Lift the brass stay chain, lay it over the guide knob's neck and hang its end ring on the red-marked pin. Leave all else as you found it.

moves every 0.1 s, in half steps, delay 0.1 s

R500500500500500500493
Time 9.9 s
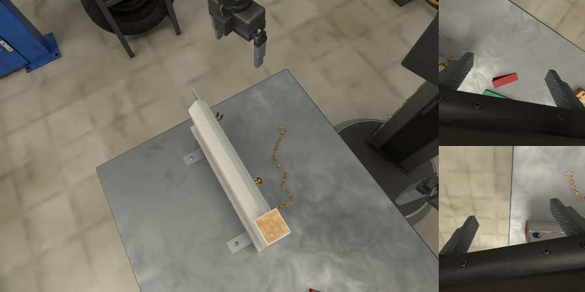C567 R496630361500600500569500427110e528534411 L568619261500600500569500427110e628536241

R507508493500494500500e492508499
R518520478500484500482e477518496
R532538462500472500500e459534487
R543552446500460500484e442546474
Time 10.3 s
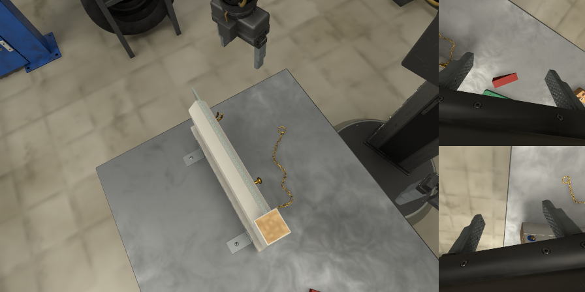C567 R500634357500600500576500435088e524537410 L568619261500600500569500427110e628536241

R551564434500450500500e441544452
R554566429500448500483e444540435
R558568429500448500500e447540422
R559566431498448498485e452546415
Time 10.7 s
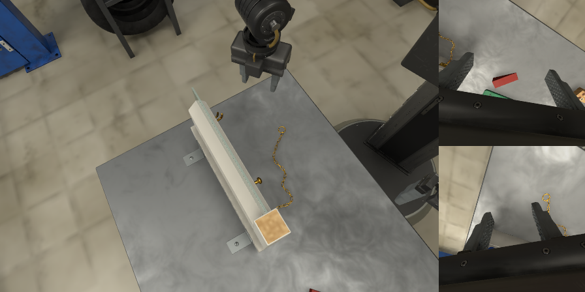C567 R510647343500600501594501465057e512546397 L567619261500600500569500427110e628536241

R557568431498448498500e452554411
R551568436498450498500e463554405
R540564450500462500500e471546418
R521554472500480500500e480536447
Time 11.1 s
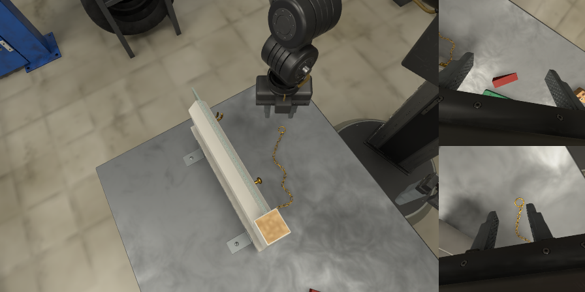C567 R520661331500600501600500498044e504556378 L567619261500600500569500427110e628536241

R508534490498494500500
R502516500
hold
hold
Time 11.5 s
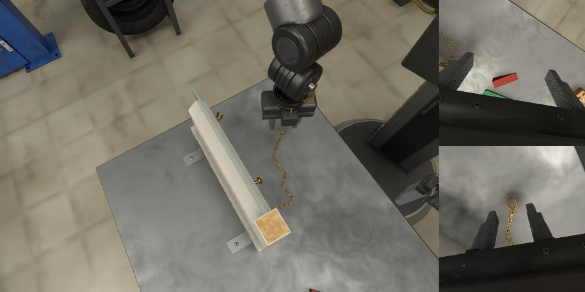C567 R521666329500600500600500500044e503559375 L567619262500600500569500427110e628536241

hold
R502512500500498500497
R502524502500496500500
R503530504
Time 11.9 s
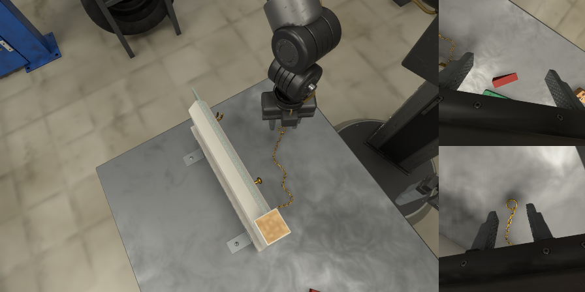C567 R522668329500600500600500502041e502561374 L568619261500600500569500427110e628536241

R500526502500496500493
R500520502
R500512500
R502508500
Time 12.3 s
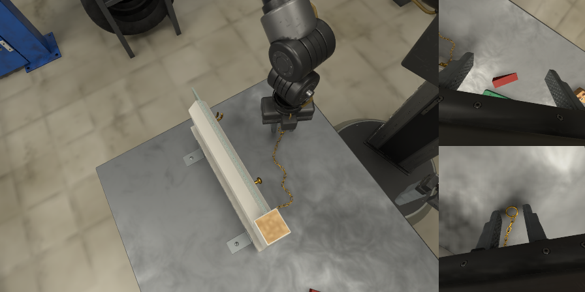C567 R522672330500600500600500504034e501564373 L567619261500600500569500427110e628536241

R502506500
R500504500
R500504500500500500483
hold
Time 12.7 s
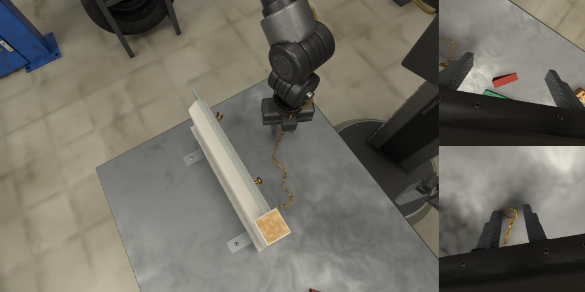C567 R522673330500600500600500504030e500564372 L568619261500600500569500427110e628536241

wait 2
R498504500500500500496
hold
R498498500
R498478498
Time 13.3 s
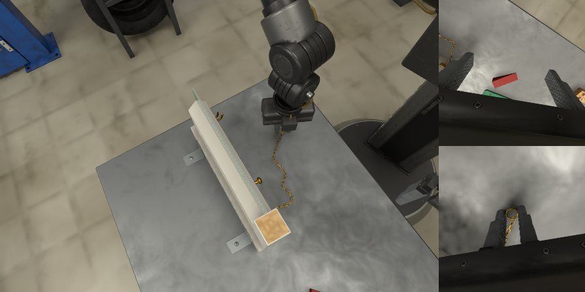C567 R522673330500600500600500504019e500564372 L568619261500600500569500427110e628536241

R499450492498502500500
R496424468488506500500
R494412442478510502500
R488408421470514503500e519464535
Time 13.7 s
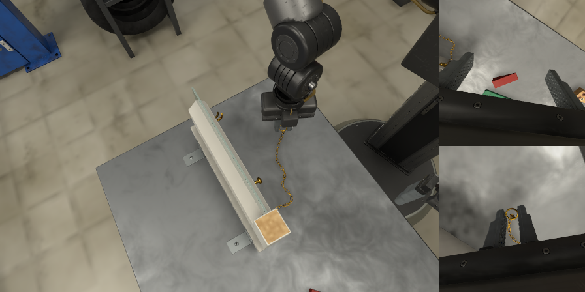C567 R520657322499599490600501498019e504556378 L568619261500600500569500427110e628536241

R484410411464516504500
R481410408462518505500
R483406406462518505500
R483406407462516505500
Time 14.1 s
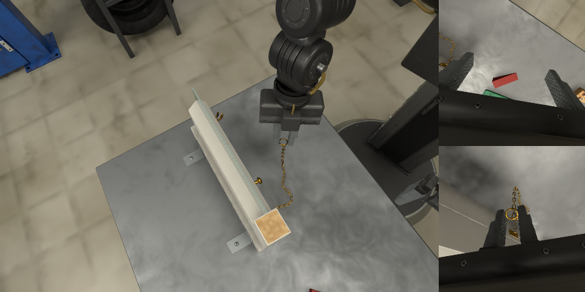C567 R517641306494595468599502487019e508550382 L567619261500600500569500427110e628536241

R483404407462516505500
R475408419468514504500e511486502
R466412435476514504500e512484498
R457420455487512504500 L500500500
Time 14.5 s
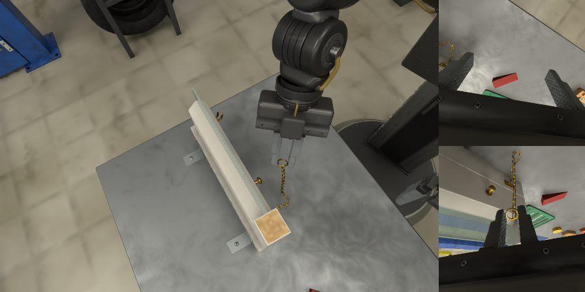C567 R512622289487585450597501476019e511546383 L568619261500600500569500427110e628536241

R451426476495510507500
R447440512502512510500
R447454544504516511500
R450474570506520513500
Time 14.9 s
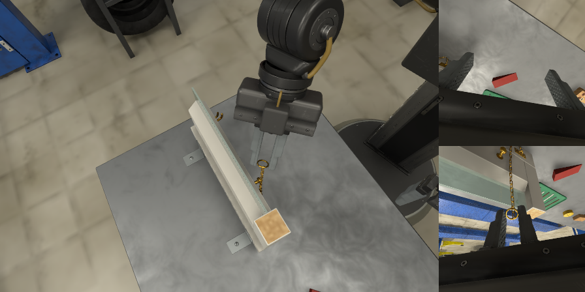C567 R502610290477584451595507468019e515541386 L568619261500600500569500427110e628536241

R454490583506522513500
R457512591507522515500e503504552
R457530591507522515500e496514547
R459550589507522515500e491520538
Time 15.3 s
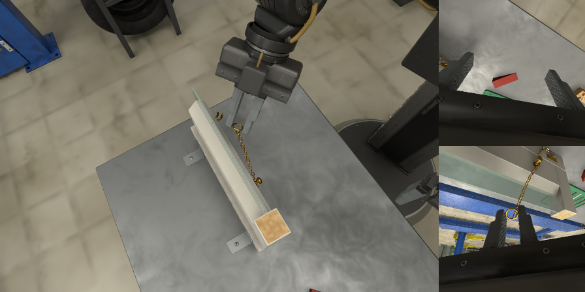C567 R493611307462583459587517455019e516541396 L568619261500600500569500427110e628536241

R464564582507522515500e486522525
R472578568506520513500e481526506
R481586552506518511500e477526484
R488578535506514509500e477522472
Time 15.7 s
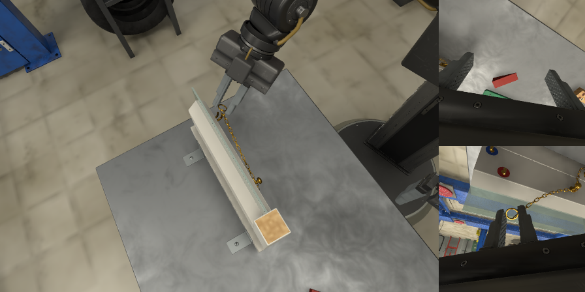C567 R487626322449580468578527444019e512546399 L568619262500600500569500427110e628536241

R492560522503510508500
R496532511
hold
hold
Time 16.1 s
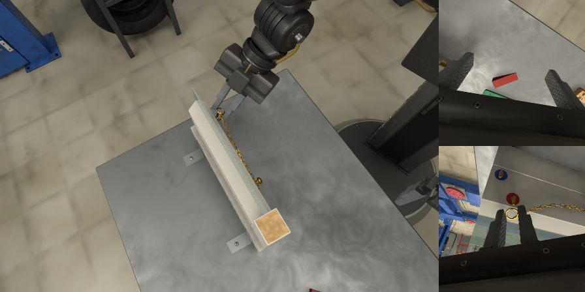C567 R485634325445579472575531441019e510549395 L567619261500600500569500427110e628535241

hold
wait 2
R500500500
hold
R502504500500502500500
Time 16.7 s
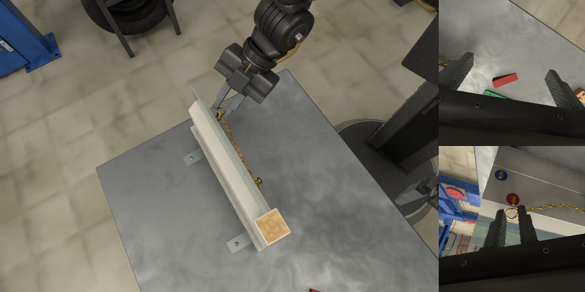C567 R485634325445579472575531441019e510549395 L568619261500600500569500427110e628535241

R502510500
R502516500
R502520500
R500522500
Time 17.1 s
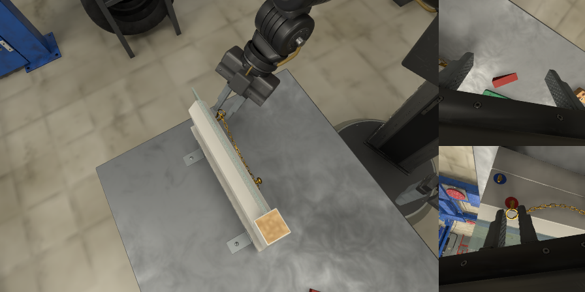C567 R486637325445579472574531440019e509550393 L568619261500600500569500427110e628535241

R500522500
R500514500
hold
hold
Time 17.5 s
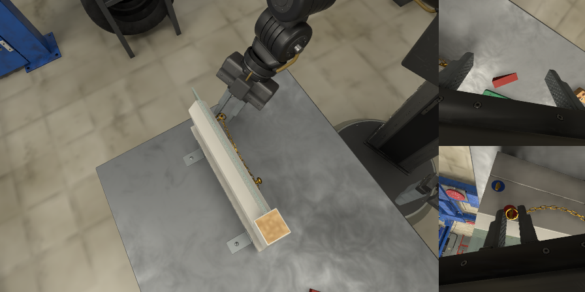C567 R486640325445579472574531440019e508551392 L568619261500600500569500427110e628535241

R502500500
hold
R500500500500500500510
R500500500500500500509
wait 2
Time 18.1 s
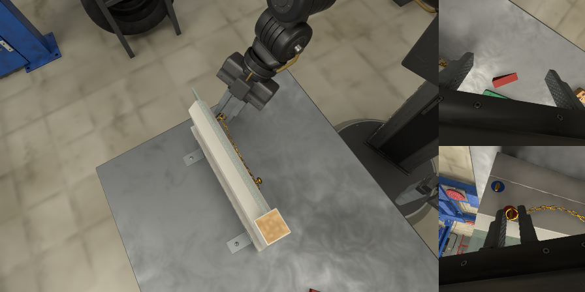C567 R486640325445579472574530440028e507551392 L568619261500600500569500427110e628535241

R502498502
R511486506
R522474510500498498511
R530470511499490492500
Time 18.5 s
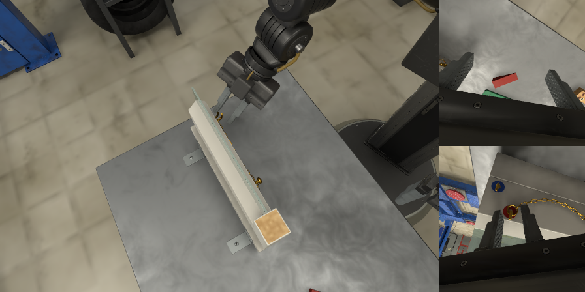C567 R488638326446579472575530441028e509549394 L567619261500600500569500427110e628535241

R532476510496480487520
R530482511493474483500
R528486509491472481509
R528488507491472481500
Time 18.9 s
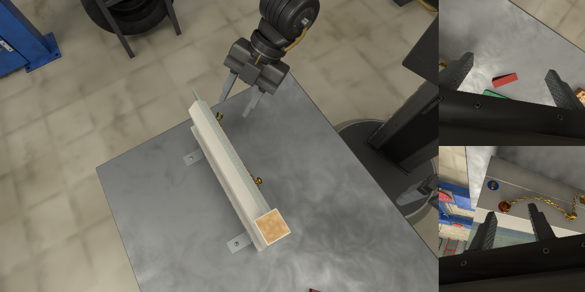C567 R494634328457582463584521451055e510555411 L568619261500600500569500427110e628535241

R529486505493472483509
R531484505493472483500
R529486505493474483504
R521490506493480485500
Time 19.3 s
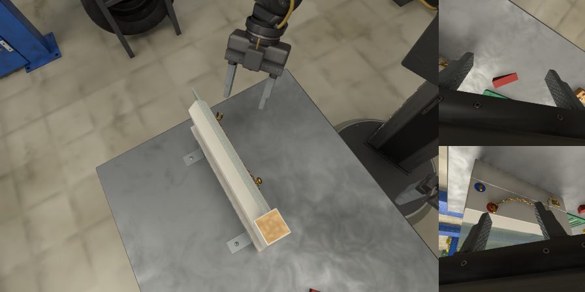C567 R500631329476584451594508468070e511564424 L568619261500600500569500427110e628535241

R515494505496486489500
R509496503497492494500
hold
hold
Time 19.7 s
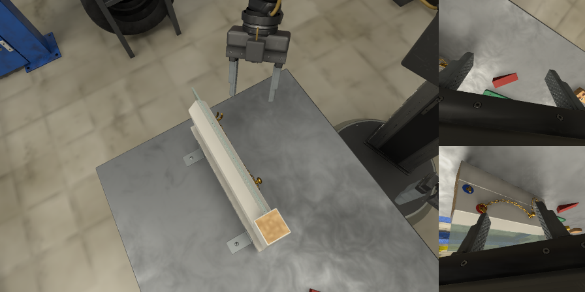C567 R502630330486583447597501476070e511568428 L568619261500600500569500427110e628535241

hold
hold
hold
hold
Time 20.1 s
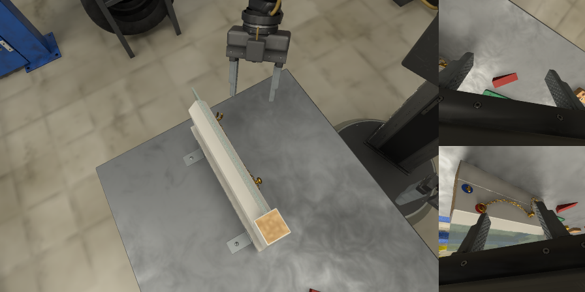C567 R502630330486584447597501476070e511568428 L567619261500600500569500427110e628535241

hold
hold
hold
hold
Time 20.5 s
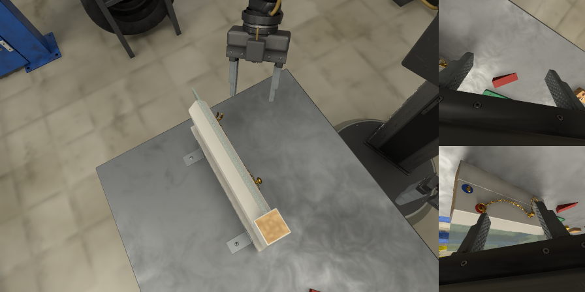C567 R502630330486584447597501476070e511568428 L568619261500600500569500427110e628535241

done
